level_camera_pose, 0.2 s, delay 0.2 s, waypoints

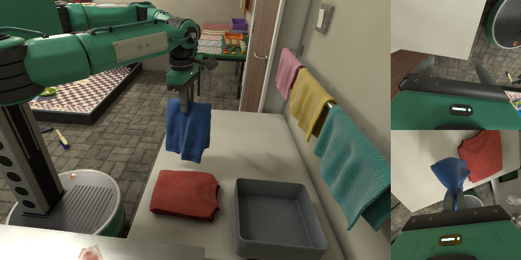R -21 327 620, 7 100 0, -37 2 -93, 7. L -18 399 1014, 0 100 0, -99 0 10, 105. Base. Camera 571, 1 55 84, 100 -3 0
R495582405507600500463502407007 L495600504500600500401500510105 B500500500

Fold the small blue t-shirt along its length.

R497581398509600499438505421007
